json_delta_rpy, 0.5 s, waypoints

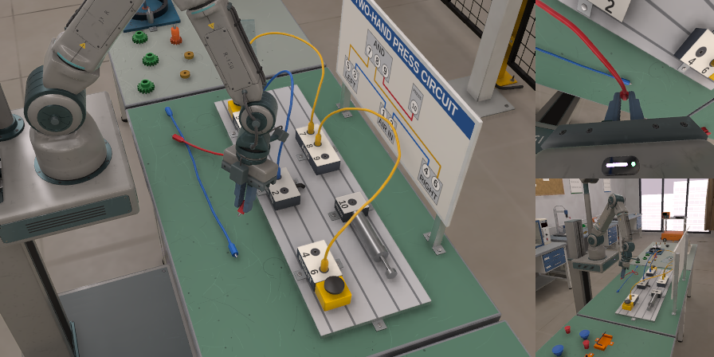R 382 -205 928, -21 -13 -97, 54 -84 0, 14. Camera 132 -1070 1928, 23 66 -72, 94 -33 0

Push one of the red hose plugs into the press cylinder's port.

{"arm": {"position": {"x": 144.0, "y": -4.5, "z": 11.0}, "rotation": {"roll": 16.5, "pitch": -24.3, "yaw": -20.9}, "grip": 0.00}}
